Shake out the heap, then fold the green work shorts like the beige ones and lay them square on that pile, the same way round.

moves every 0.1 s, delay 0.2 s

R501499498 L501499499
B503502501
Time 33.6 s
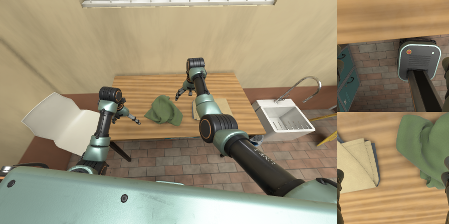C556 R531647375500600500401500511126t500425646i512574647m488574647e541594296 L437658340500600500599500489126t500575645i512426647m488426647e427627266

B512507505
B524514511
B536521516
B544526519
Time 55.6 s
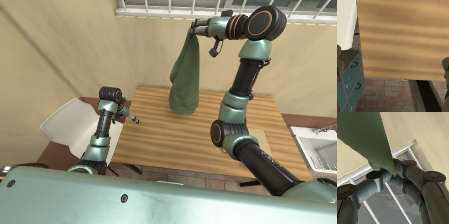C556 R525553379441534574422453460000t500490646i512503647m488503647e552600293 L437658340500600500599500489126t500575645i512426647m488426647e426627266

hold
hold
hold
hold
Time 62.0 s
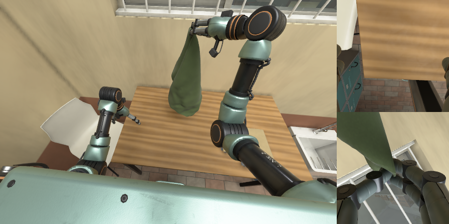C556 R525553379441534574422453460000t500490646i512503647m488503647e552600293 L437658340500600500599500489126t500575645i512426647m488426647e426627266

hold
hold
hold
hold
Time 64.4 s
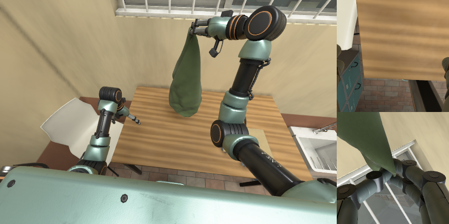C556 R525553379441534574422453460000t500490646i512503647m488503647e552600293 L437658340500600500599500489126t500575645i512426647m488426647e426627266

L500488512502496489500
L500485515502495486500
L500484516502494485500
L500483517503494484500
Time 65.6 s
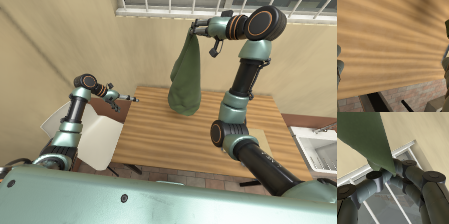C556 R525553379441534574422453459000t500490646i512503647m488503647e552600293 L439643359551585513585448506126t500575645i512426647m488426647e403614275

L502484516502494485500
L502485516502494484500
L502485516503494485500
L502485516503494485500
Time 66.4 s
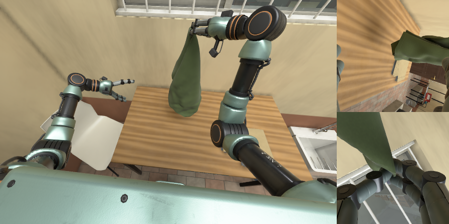C556 R525553379441534574422453460000t500490646i512503647m488503647e552600293 L441629376581551530549414514126t500575645i512426647m488426647e399609278

L503485516503494485500
L503485516503494485500
L503485516502494485500
L503485516502494485500
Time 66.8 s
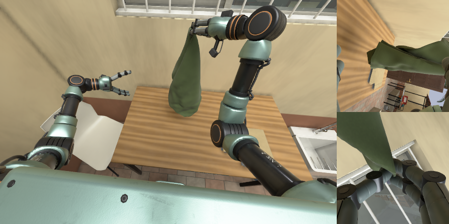C556 R525553379441534574422453460000t500490646i512503647m488503647e552600293 L442622384587530539527405514126t500575645i512426647m488426647e400609281

L503487513502495488500
L502491508502496492500
L501494503501498495500
hold
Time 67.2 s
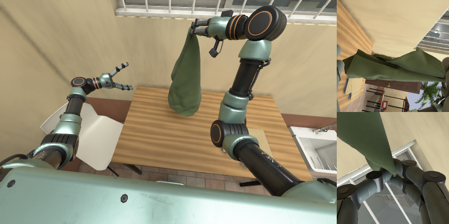C556 R525553379441534574422453460000t500490646i512503647m488503647e552600293 L442617391588512546507401513126t500575645i512426647m488426647e404609284

hold
hold
hold
hold
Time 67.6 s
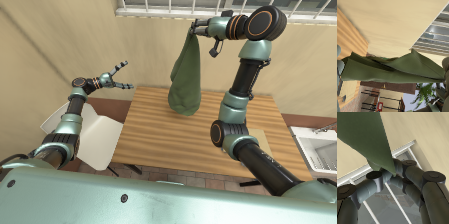C556 R525553379441534574422453459000t500490646i512503647m488503647e552600293 L442616392588509547503401512126t500575645i512426647m488426647e404609285

L502498498
L503497497
hold
hold
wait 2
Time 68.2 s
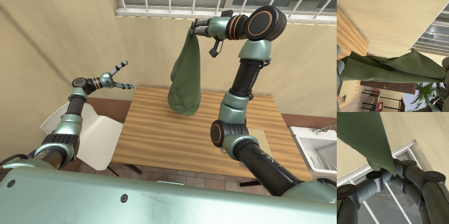C556 R525553379441534574422453460000t500490646i512503647m488503647e552600293 L443616391588509547503401512126t500575645i512426647m488426647e404609284

hold
hold
L501498498
hold
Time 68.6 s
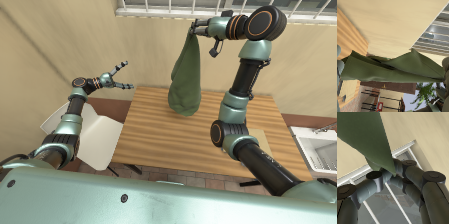C556 R525553379441534574422453460000t500490646i512503647m488503647e552600293 L443616391588509547503401512126t500575645i512426647m488426647e404609284

hold
hold
hold
hold
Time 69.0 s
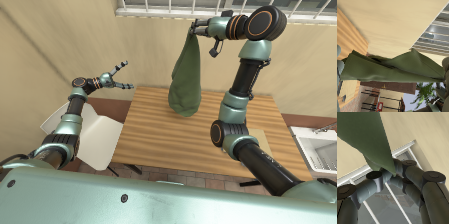C556 R525553379441534574422453460000t500490646i512503647m488503647e552600293 L443616391588509547503401512126t500575645i512426647m488426647e404609284

hold
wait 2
R501498495500498500500
R501498492500495500500
R502498488500492500500
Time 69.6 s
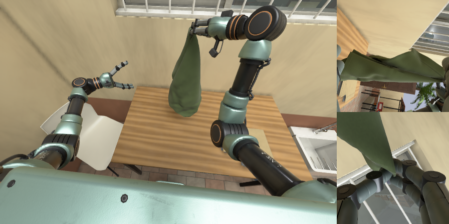C556 R525553379441534574422453460000t500490646i512503647m488503647e552600293 L443616391588509547503401512126t500575645i512426647m488426647e404609284

R502499486500490500500
R502499485500489500500
R501498484500489500500
R501498484500489500500
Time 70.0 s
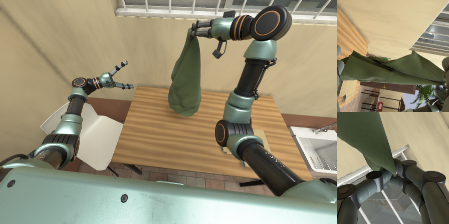C556 R525553376436534568425453453000t500490646i512503647m488503647e557600293 L443616391588509547503401512126t500575645i512426647m488426647e404609284

R501499484500489500500
R501499485500489500500
R501498485500489501500
R501498485500489501500
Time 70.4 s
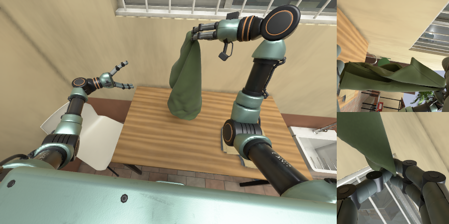C556 R525553370426534557434453442000t500490646i512503647m488503647e564600293 L443616391588509547503401512126t500575645i512426647m488426647e404609284

R501499485500489500500m500480489
R501498485501489500500
R500498485501489500500
R500499485500489500500
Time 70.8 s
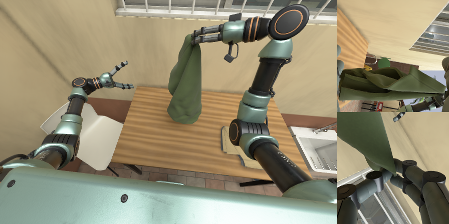C556 R524553363416534543445453431000t500490645i512503647m488503647e569599293 L443616391588509547503401512126t500575645i512426647m488426647e404609284

R500499485500489500500
R501498485500489500500
R501498485500489500500
R501499485500489500500
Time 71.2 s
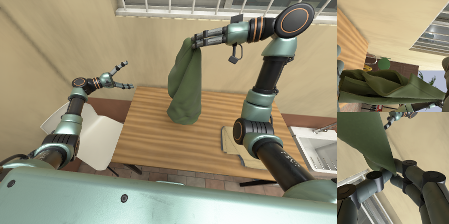C556 R524553357411534529457453423000t500491645i512503647m488503647e572598294 L443616391588509547503401512126t500575645i512426647m488426647e404609284

R500499485500489500500
R500498485500489500500
R500498485500489500500
R500499485500489500500
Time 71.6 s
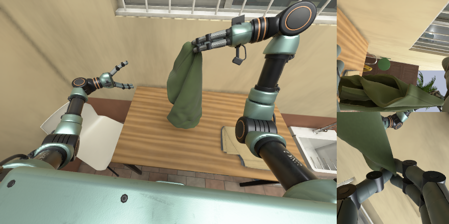C556 R524553352407534517468453418000t500491645i512503647m488503647e574596294 L443616391588509547503401512126t500575645i512426647m488426647e404609284

R500499485500489500500
R500499485500488500500
R500499486500489500500
R500498488500492500500
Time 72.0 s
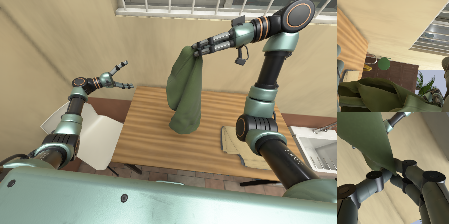C556 R523553345406534499484453413000t500491645i512503647m488503647e573595295 L443616391588509547503401512126t500575645i512426647m488426647e404609284

R500498490500494500500
R501499494500496500500
R501499497
hold
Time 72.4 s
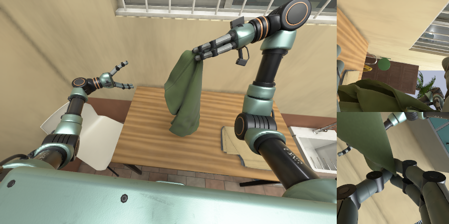C556 R523553340407534487495453412000t500491645i512503647m488503647e572594296 L443616391588509547503401512126t500575645i512426647m488426647e404609284

hold
hold
hold
hold
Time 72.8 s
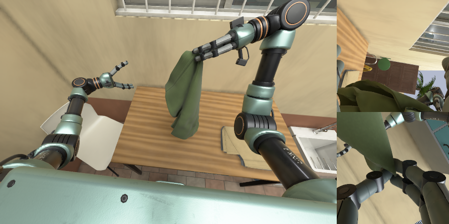C556 R523553340407534486496453412000t500491645i512503647m488503647e572594296 L443616391588509547503401512126t500575645i512426647m488426647e404609284

R501499497
hold
R501498498
hold
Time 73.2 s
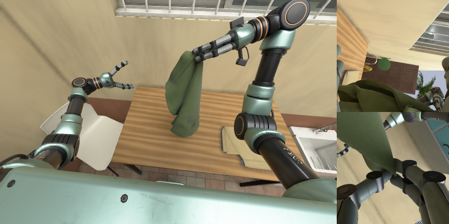C556 R523553340407534486496453412000t500491645i512503647m488503647e572594296 L443616391588509547503401512126t500575645i512426647m488426647e404609284

hold
hold
hold
hold
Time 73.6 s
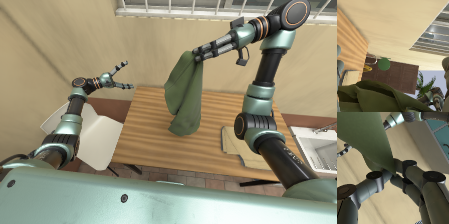C556 R523553339407534486496453412000t500491645i512503647m488503647e572594296 L443616391588509547503401512126t500575645i512426647m488426647e404609284

hold
hold
hold
hold
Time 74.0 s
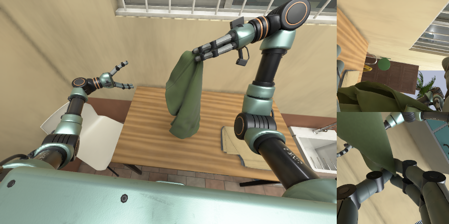C556 R523553339407534486496453412000t500491645i512503647m488503647e572594296 L443616391588509547503401512126t500575645i512426647m488426647e404609284

hold
hold
hold
hold
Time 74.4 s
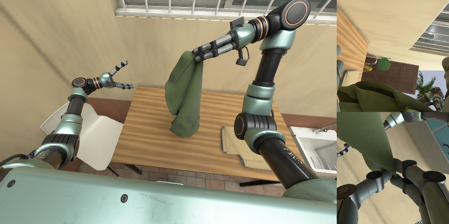C556 R523553339407534486496453412000t500491645i512503647m488503647e572594296 L443616391588509547503401512126t500575645i512426647m488426647e404609284

hold
hold
hold
hold
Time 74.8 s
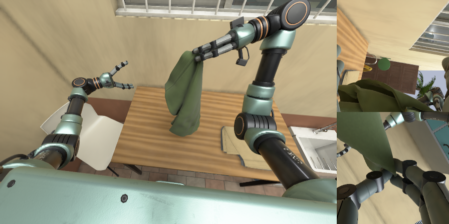C556 R523553339407534486496453412000t500491645i512503647m488503647e572594296 L443616391588509547503401512126t500575645i512426647m488426647e404609284

hold
hold
hold
hold
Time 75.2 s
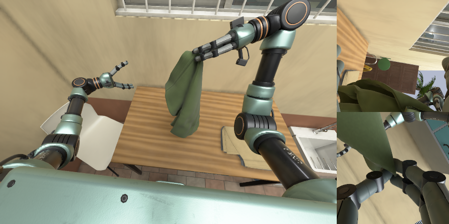C556 R523553339407534486496453412000t500491645i512503647m488503647e572594296 L443616391588509547503401512126t500575645i512426647m488426647e404609284

hold
hold
hold
hold
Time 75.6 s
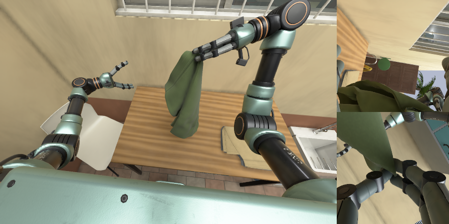C556 R523553339407534486496453412000t500491645i512503647m488503647e572594296 L443616391588509547503401512126t500575645i512426647m488426647e404609284

hold
hold
hold
hold
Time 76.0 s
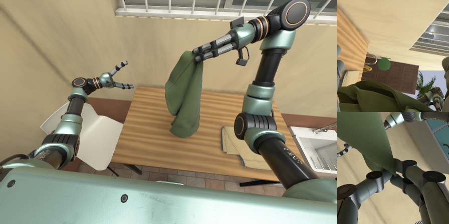C556 R523553339407534486496453412000t500491645i512503647m488503647e572594296 L443616391588509547503401512126t500575645i512426647m488426647e404609284

hold
hold
hold
hold
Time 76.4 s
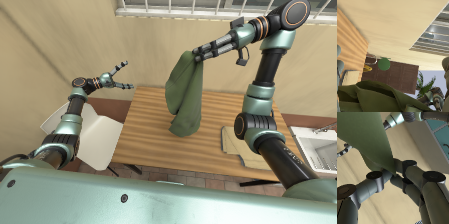C556 R523553339407534486496453412000t500491645i512503647m488503647e572594296 L443616391588509547503401512126t500575645i512426647m488426647e404609284

hold
hold
hold
hold
hold
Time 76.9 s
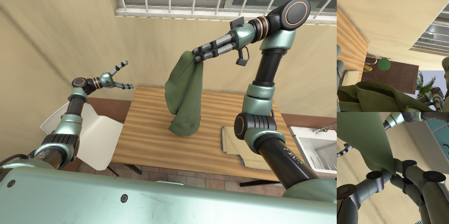C556 R523553339407534486496453412000t500491645i512503647m488503647e572594296 L443616391588509547503401512126t500575645i512426647m488426647e404609284

hold
hold
hold
hold
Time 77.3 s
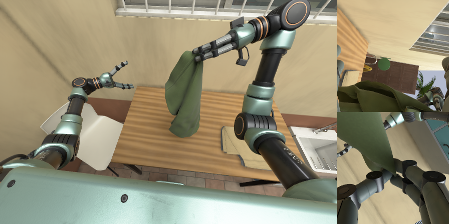C556 R523553339407534486496453412000t500491645i512503647m488503647e572594296 L443616391588509547503401512126t500575645i512426647m488426647e404609284

hold
hold
hold
hold
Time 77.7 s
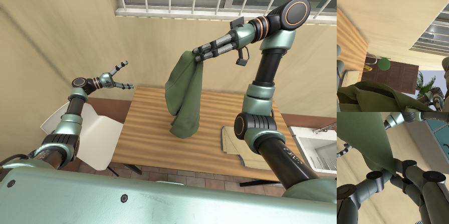C556 R523553339407534486496453412000t500491645i512503647m488503647e572594296 L443616391588509547503401512126t500575645i512426647m488426647e404609284

hold
hold
hold
hold
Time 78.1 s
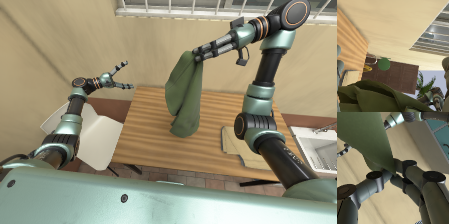C556 R523553339407534486496453412000t500491645i512503647m488503647e572594296 L443616391588509547503401512126t500575645i512426647m488426647e404609284

hold
hold
hold
hold
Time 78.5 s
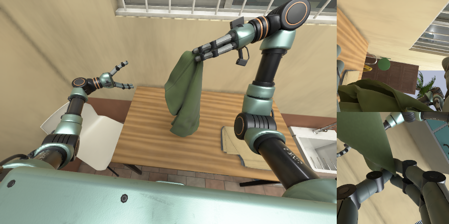C556 R523553339407534486496453412000t500491645i512503647m488503647e572594296 L443616391588509547503401512126t500575645i512426647m488426647e404609284

hold
hold
hold
hold
hold
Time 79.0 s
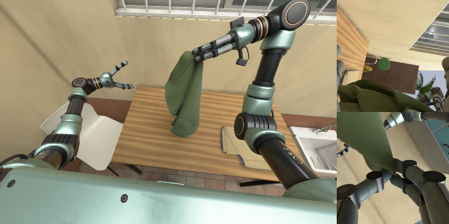C556 R523553339407534486496453412000t500491645i512503647m488503647e572594296 L443616391588509547503401512126t500575645i512426647m488426647e404609284

hold
hold
hold
hold
